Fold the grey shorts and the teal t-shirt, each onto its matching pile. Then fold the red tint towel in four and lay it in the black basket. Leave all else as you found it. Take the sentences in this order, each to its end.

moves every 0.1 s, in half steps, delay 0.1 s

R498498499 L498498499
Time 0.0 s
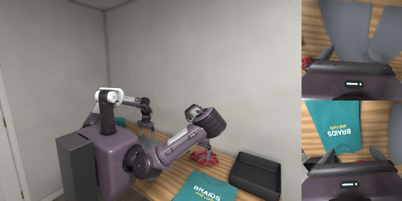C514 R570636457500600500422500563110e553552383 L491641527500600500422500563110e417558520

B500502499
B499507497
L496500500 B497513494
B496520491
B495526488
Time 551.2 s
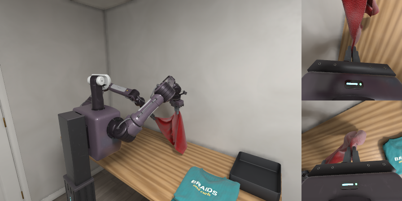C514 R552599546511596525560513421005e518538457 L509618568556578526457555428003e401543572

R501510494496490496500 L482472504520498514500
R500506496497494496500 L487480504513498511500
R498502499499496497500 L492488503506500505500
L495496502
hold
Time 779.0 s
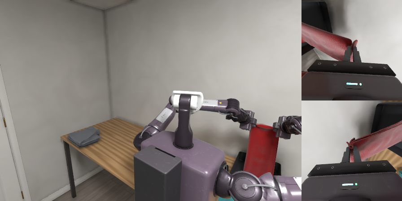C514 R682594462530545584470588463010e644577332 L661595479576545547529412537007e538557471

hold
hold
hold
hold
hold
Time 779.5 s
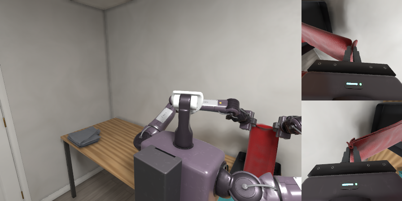C514 R682594462530545584470588463010e644577332 L661595479576545547529412537007e538557471

hold
hold
hold
R498504504 L500504504
R503512508 L504510509
R510520516501500498500 L511518514501500498500
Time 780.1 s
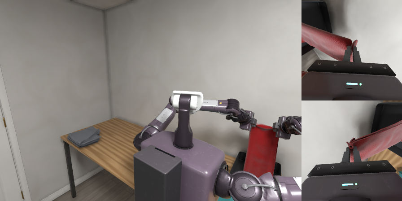C514 R682595463530545584470588463010e644577332 L662595479576545547529412537007e538557471

R513524520 L513524518
R514526521 L514526521
R513526518 L513526522501500498500
R513524518501502498500 L513526520
R513524520 L511524519
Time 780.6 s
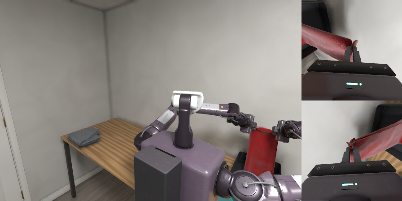C514 R687603468530545584471588463010e646578336 L667603485576544548529411536007e541562473

R513526520501500498500 L513526520
R513526520 L514526521
R514524521 L513526520501500498500
R513526520 L513524520
R513526520503500499500 L512526521
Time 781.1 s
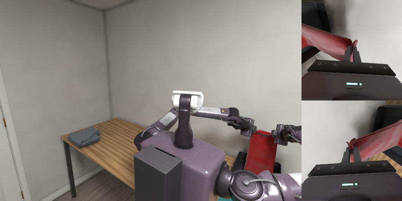C514 R691610474531544584471589464010e648579342 L671610490576544548529411535007e544567473

R513524520e505502530 L513526520
R513526520 L513526520
R513526518 L513526520501500498500e518522491
R513528518 L513526520
R513526518501500498500 L513524518
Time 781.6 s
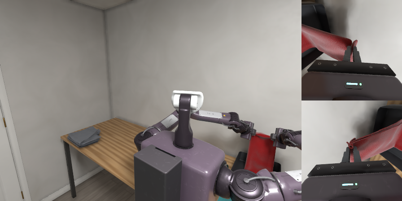C514 R696619480531543585471589465010e649580349 L676619497576543548529411535007e548573473

R513526520 L511528519
R513526520 L511526519502500496500
R513524520 L513526520
R513524518501500498500 L513526520
R514526521 L513526520
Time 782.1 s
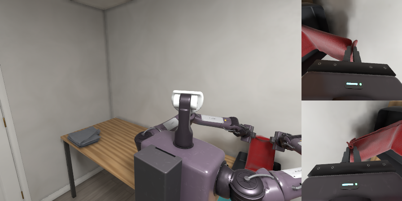C514 R701627486531543585472589465010e650583356 L681627502577542548528410534007e552580472

R514526521 L513526522
R510528516 L510528516
R504530509500500500500 L503530508
R498534504499500502500 L498534504497500501500
R497534501496500503500 L496534503
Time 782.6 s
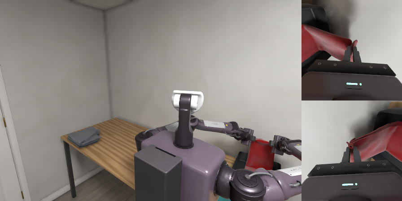C514 R704636490531543585472589465010e650588363 L684636507577543548528410534007e556588469

R497528501 L496528500497498501500
R497520501497500501500 L494520499
R496508498 L494508499498500499500
hold
hold
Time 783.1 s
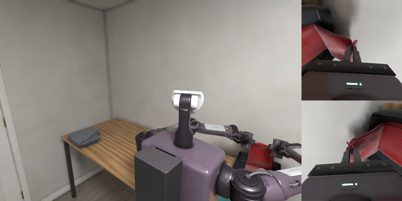C514 R704642490530545584470588463010e651590365 L685642507576544547529411536007e557593468

hold
hold
hold
Re498498513
R496496498
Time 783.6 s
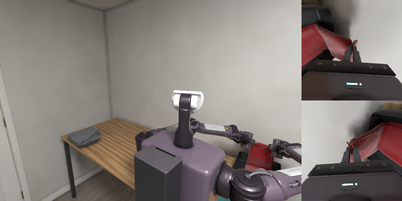C514 R705642490530545584470588463010e651590365 L685642507576545547529412536007e557593468

L494498499
hold
hold
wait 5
R494500495499500502500 L489500495497498501500
R488504487496500503500 L484504487496498504500
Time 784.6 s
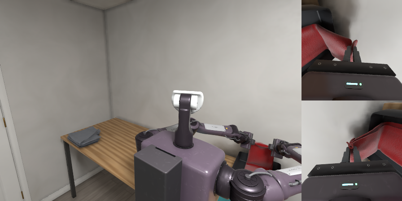C514 R705642490530545584470588463010e650590365 L685642507576545547529412536007e557593468

R483508480493500505500 L479508480493500505500
R478512478492500507500 L474512476490500506500
R474514476490500506500 L472512475490500506500
R475514474489498508500 L472514475489500508500
R475516474489498508500 L474516476489498508500
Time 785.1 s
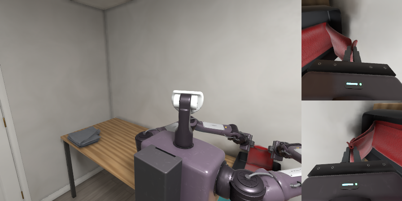C514 R701645486528551581466585459010e651588361 L681644502574551545533415542007e554590471

R477518475489500508500 L477518475489498508500
R477516475489500508500 L475518474489500508500
R477516475489500508500e498492499 L474518476488500510500
R477516475489500508500e498492499 L474516476488500510500
R477516475489500508500e499496497 L475516474488500510500
